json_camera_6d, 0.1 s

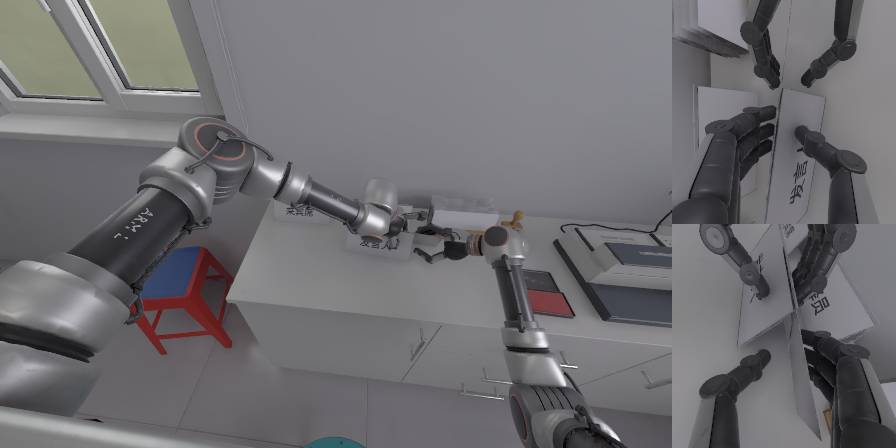R 265 61 788, -68 3 73, 25 -93 27, 30, tips 0 -24 145, 23 21 146, 0 23 146, -23 24 146. L 186 32 767, 38 40 84, -16 92 -36, 21, tips 0 21 144, 23 -16 146, 0 -17 147, -23 -18 147. Base. Camera 645, 0 -70 -71
{"right": {"position": [0.265, 0.061, 0.788], "rotation": [-0.688, -0.364, -0.628, 0.247, -0.931, 0.269], "gripper": 0.030, "thumb": [0.000, -0.024, 0.145], "index": [0.023, 0.021, 0.146], "middle": [0.000, 0.023, 0.146], "ring": [-0.023, 0.024, 0.146]}, "left": {"position": [0.186, 0.032, 0.767], "rotation": [0.913, -0.007, -0.408, -0.156, 0.918, -0.364], "gripper": 0.021, "thumb": [0.000, 0.021, 0.144], "index": [0.023, -0.016, 0.146], "middle": [0.000, -0.017, 0.147], "ring": [-0.023, -0.018, 0.147]}, "base": [0.000, 0.000, 0.000]}

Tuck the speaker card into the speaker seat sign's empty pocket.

{"right": {"position": [0.267, 0.056, 0.787], "rotation": [-0.688, -0.363, -0.628, 0.246, -0.931, 0.268], "gripper": 0.032, "thumb": [0.000, -0.025, 0.145], "index": [0.023, 0.023, 0.145], "middle": [0.000, 0.024, 0.146], "ring": [-0.023, 0.024, 0.146]}, "left": {"position": [0.187, 0.033, 0.768], "rotation": [0.914, -0.009, -0.405, -0.150, 0.921, -0.360], "gripper": 0.006, "thumb": [0.000, 0.011, 0.141], "index": [0.023, -0.010, 0.144], "middle": [0.000, -0.010, 0.144], "ring": [-0.023, -0.010, 0.144]}, "base": [0.000, 0.000, 0.000]}
